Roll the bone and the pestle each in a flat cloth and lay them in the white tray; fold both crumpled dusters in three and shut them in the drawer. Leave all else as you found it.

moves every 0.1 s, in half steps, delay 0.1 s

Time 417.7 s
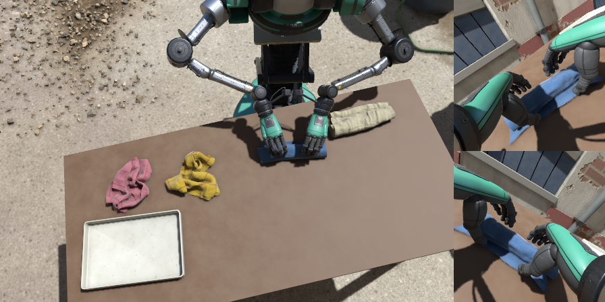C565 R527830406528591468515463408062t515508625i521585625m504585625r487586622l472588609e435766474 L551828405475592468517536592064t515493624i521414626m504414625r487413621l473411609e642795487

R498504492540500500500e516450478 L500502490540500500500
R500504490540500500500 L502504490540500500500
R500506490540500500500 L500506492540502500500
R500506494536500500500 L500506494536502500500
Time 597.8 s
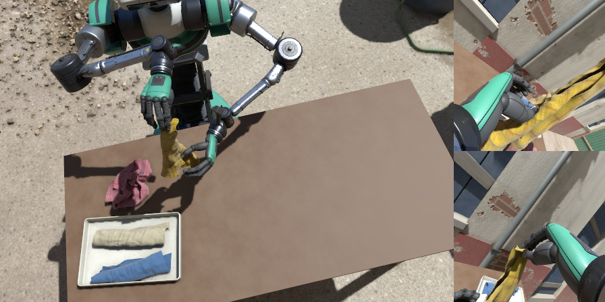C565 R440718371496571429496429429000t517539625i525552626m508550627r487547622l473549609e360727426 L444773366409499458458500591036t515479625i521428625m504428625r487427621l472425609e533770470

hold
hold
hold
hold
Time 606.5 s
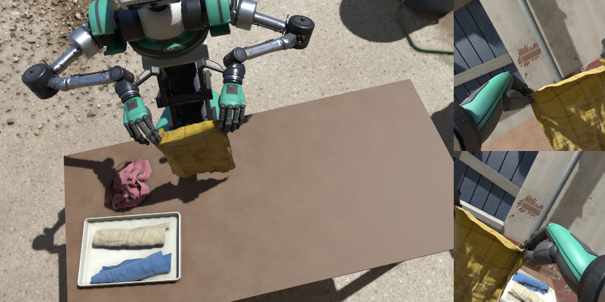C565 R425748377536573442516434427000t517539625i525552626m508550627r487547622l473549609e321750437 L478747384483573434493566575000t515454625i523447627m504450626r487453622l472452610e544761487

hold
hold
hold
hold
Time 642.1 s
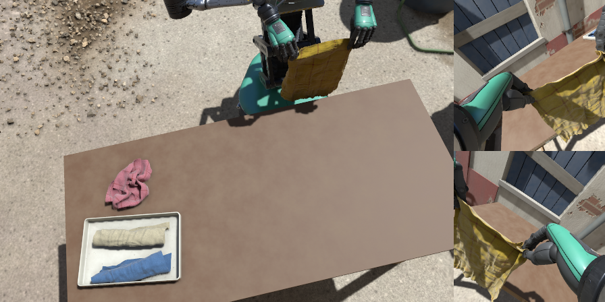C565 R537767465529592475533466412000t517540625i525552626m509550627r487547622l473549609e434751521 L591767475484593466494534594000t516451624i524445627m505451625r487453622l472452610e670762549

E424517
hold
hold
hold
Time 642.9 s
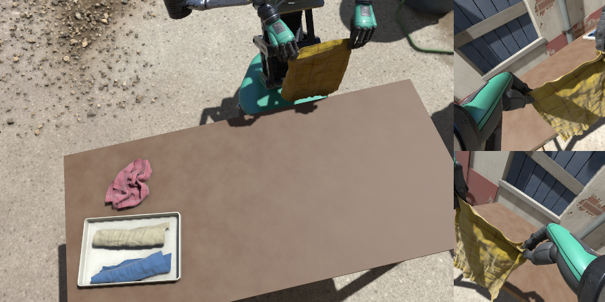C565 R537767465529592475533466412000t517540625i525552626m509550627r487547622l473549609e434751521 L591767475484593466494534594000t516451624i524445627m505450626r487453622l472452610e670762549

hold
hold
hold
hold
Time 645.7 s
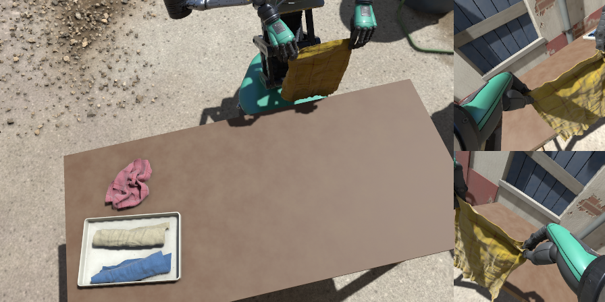C565 R537767465529592475533466412000t517540625i525552626m509550627r487547622l473549609e434751521 L591767475484593466494534594000t514452624i520444627m503451626r487453622l472452610e670762549

Lt501486494m501505497
Lt501487495i497516494
hold
hold
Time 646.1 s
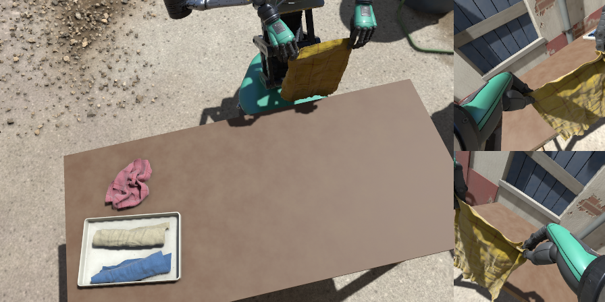C565 R537767465529592475533466412000t517540625i525552626m509550627r487547622l473549609e434751521 L591767475484593466494534594000t516453624i524445627m504450626r487453622l472452610e670762549

Li497515495m501505498
Lt501487496
hold
hold
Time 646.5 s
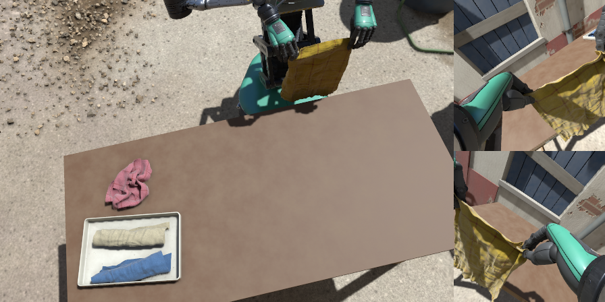C565 R537767465529592475533466412000t517540625i525552626m509550627r487547622l473549609e434751521 L591767475484593466494534594000t516453625i524445627m504450626r487453622l472452610e670762549

R500500500 L500500498498500500500t500488495
R500502498498500500500 L501502496
R501506492494502497500 L501506494494498501500
R502510488491502494500 L502510490490498500500
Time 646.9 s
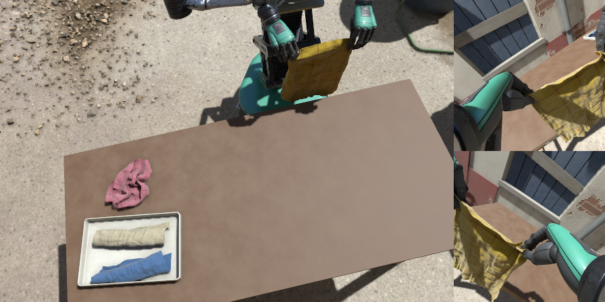C565 R537767464529592474533465413000t517540625i525552626m509550627r487547622l473549609e434751521 L591767475484592465494535593000t516453625i524446627m504451626r487453622l472452610e670762549

R505512485489502494500 L505514485486498500500
R506514479487502494500 L506516479486498500500
R506514473487502494500 L506516473486498500500
R507514467487504494500 L507514467486498500500
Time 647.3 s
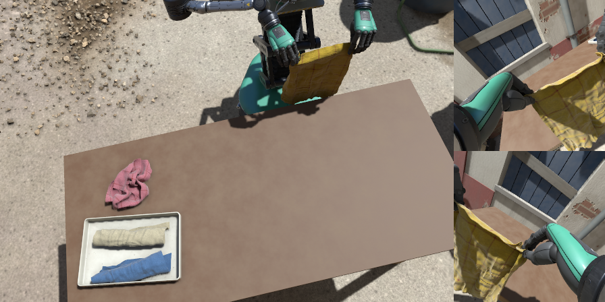C565 R538770460532588466530457415000t517540625i525552626m509550627r487547622l473549609e434753521 L592770471485589456493543590000t516454625i523446627m504451626r487453622l472452610e671765551

R508514463489502494500 L508516465488498500500
R508518463490502496500 L508516463488498500500
R508522463492502497500 L508520463490498500500
R508526461492502497500 L508526463492498501500
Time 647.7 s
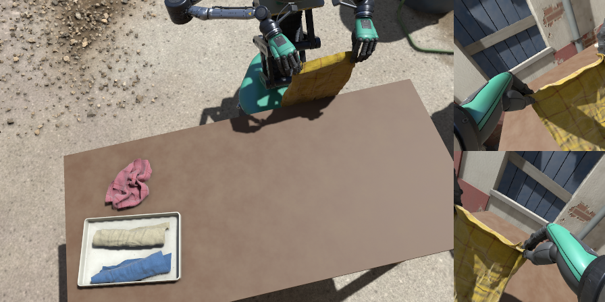C565 R539773453534585459528450418000t517540625i525552626m509550627r487547622l473549609e435756519 L593773463486584448492551586000t516454625i523446627m504451626r487453622l472452610e670768551

R506530461 L508532463
R508534461496500497500 L508536461496500501500
R508536461 L508536461
R508538461496500499500 L508538463
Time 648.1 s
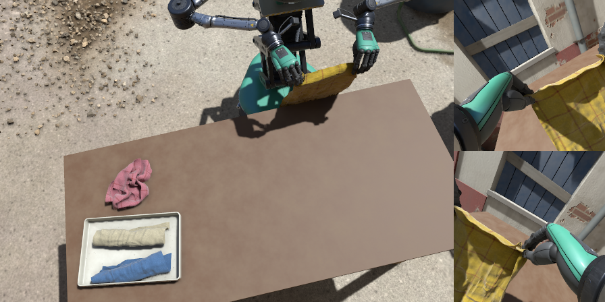C565 R541779444536583457526447420000t517540625i525552626m509550627r487547622l473549609e437759516 L595780455485583446491554584000t516454625i523446627m504451626r487453622l472452610e669772551

R509536459496502499500e517514483 L508536463496498499500i497513495e493512493
R509536459 L508538463
R509536459 L508536461496500499500
R508538461498500498500 L508538461
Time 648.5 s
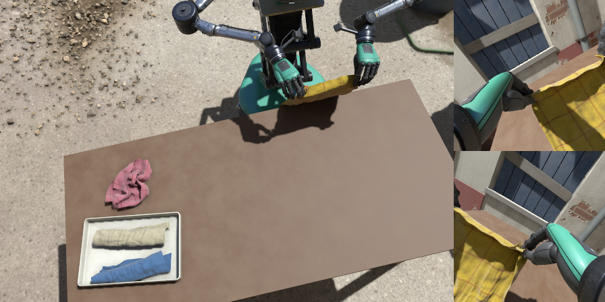C565 R543787436536582455526445420000t517540625i525552626m509550627r487547622l473549609e441763513 L597787447486582444491555583000t516454625i523446627m504451626r487453622l472452610e667774549

R508536463496500497500 L508536463498500502500
R508536463 L508536465498498502500
R508534465 L507534467
R507534467 L507532467498500500500
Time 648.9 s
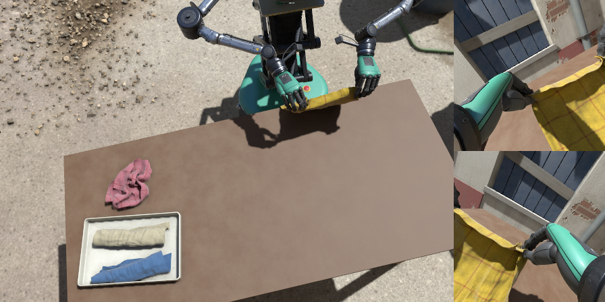C565 R545795428536581454525444421000t517540625i525552626m509550627r487547622l473549609e445767510 L598795439486581443490556582000t516454625i523446627m504451626r487453622l472452610e665778547

R505534468 L507534469
R507534469 L507534469
R505532468e520512487 L507532471
R507532469e520512487 L507532471
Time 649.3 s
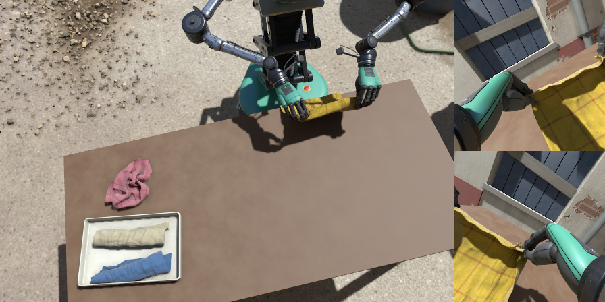C565 R546802422536581454525444421000t517540625i525552626m509550627r487547622l473549609e449771507 L600802433486581443490556582000t516454625i523446627m504451626r487453622l472452610e662782545

R507532469e522514487 L507532471
R507534469e522518489 L507532471
R506530473e522516489 L506528473
R504526476e520514491 L504526476
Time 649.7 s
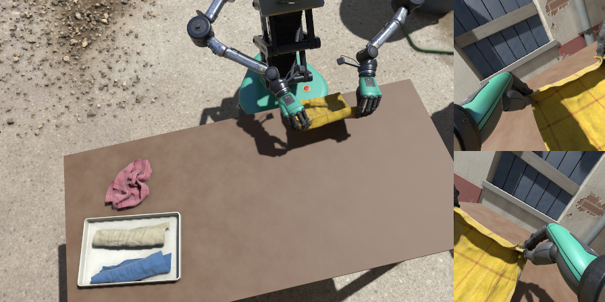C565 R547809415536581454525444421000t517540625i525552626m509550627r487547622l473549609e453773505 L601808427486581443490556582000t516454625i523446627m504451626r487453622l472452610e659784542

R505518483e515510494 L503520482
R502512488e511506496 L502512488
Re504504499
R498502498 L500500498
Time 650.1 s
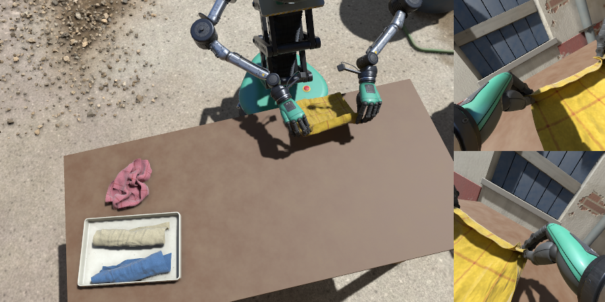C565 R548812412536581454525444421000t517540625i525552626m509550627r487547622l473549609e456776503 L602812423486581443490556582000t516454625i523446627m504451626r487453622l472452610e656786541

hold
R500498500
hold
hold
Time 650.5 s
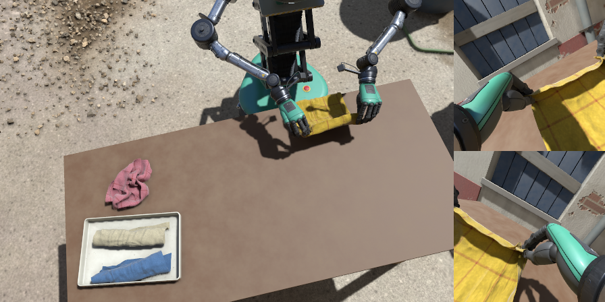C565 R548812412536581454525444421000t517540625i525552626m509550627r487547622l473549609e457776503 L602812423486581443490556582000t516454625i523446627m504451626r487453622l472452610e656786540

hold
hold
hold
hold
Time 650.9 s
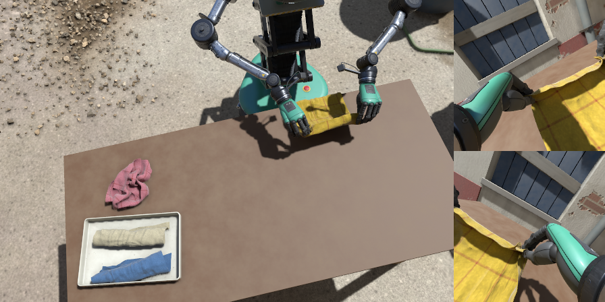C565 R548812412536581454525444421000t517540625i525552626m509550627r487547622l473549609e457776503 L602812423486581443490556582000t516454625i523446627m504451626r487453622l472452610e656786540

hold
hold
R500500498 L500500498
R501500494 L501500496
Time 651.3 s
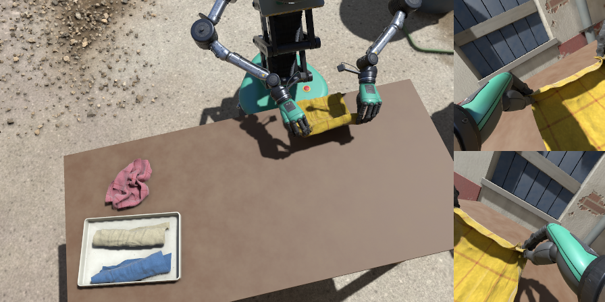C565 R548812412536581454525444421000t517540625i525552626m509550627r487547622l473549609e457776503 L602812423486581443490556582000t516454625i523446627m504451626r487453622l472452610e656786540

R500500488 L500500490
R501500484 L501500484
R500500478502500500500 L502500478502500498500
R502500476 L502500474e491488478
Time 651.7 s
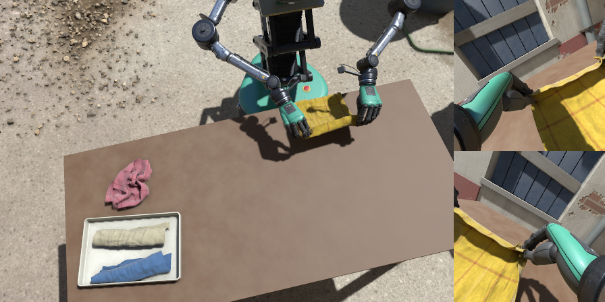C565 R548812409536581454525444421000t517540625i525552626m509550627r487547622l473549609e458776502 L602812421486581443490556582000t516454625i523446627m504451626r487453622l472452610e655786539

R501500472502500502500 L501498472502500500500
R500502474502500502500 L500500474502500500500
R500500476 L500500478
R499500482502500500500 L501500482502500500500
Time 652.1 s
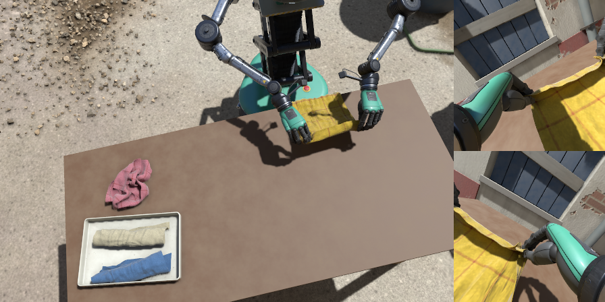C565 R548813404536582455526445420000t517540625i525552626m509550627r487547622l473549609e461774500 L602813415486582445491555583000t516454625i523446627m504451626r487453622l472452610e653784535

R500500488 L502498486
R501498492 L502498490
hold
hold
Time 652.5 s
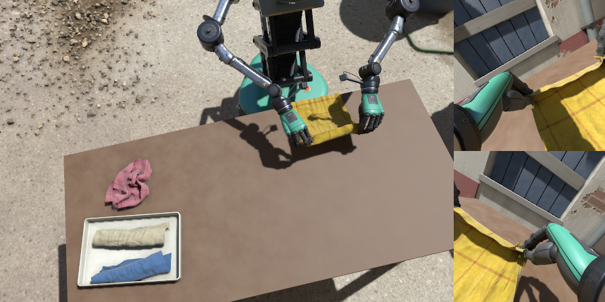C565 R548813401536582456526446420000t517540625i525552626m509550627r487547622l473549609e463773499 L602813412486582445490554584000t516454625i523446627m504451626r487453622l472452610e651784532

hold
hold
hold
hold
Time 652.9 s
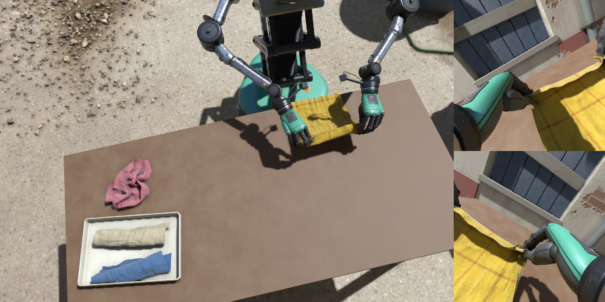C565 R548813401536582456526446420000t517540625i525552626m509550627r487547622l473549609e463773499 L602813412486582445490554584000t516454625i523446627m504451626r487453622l472452610e651784532

hold
hold
R498500502 L497500504
R497502506 L497502508
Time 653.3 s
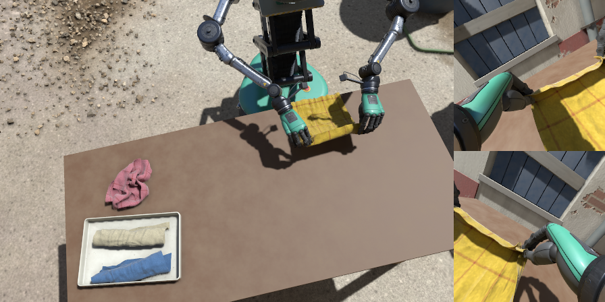C565 R548813401536582456526446420000t517540625i525552626m509550627r487547622l473549609e463773499 L602813412486582445490554584000t516454625i523446627m504451626r487453622l472452610e651784532

R494504513 L494502513
R491506521498500500500 L491504519498500500500
R488508526496500499500e477510517 L488506524496500499500
R485510528e477512518 L486508526496500499500
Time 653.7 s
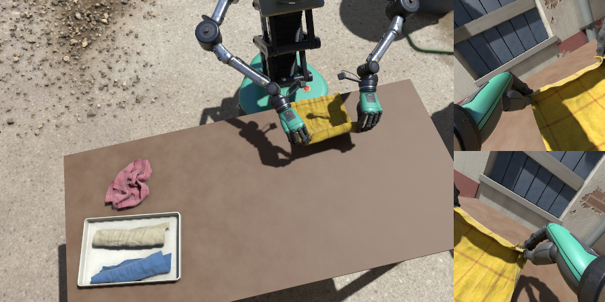C565 R547814404536582455526445420000t517540625i525552626m509550627r487547622l473549609e461775500 L601814415486582444491555583000t516454625i523446627m504451626r487453622l472452610e652785534

R485510530496502497500e476514520 L487510528496500499500
R487514530496502497500 L489510529496500501500
R491518533496500497500 L491514531496500501500
R491516533496500497500 L491516533496498501500
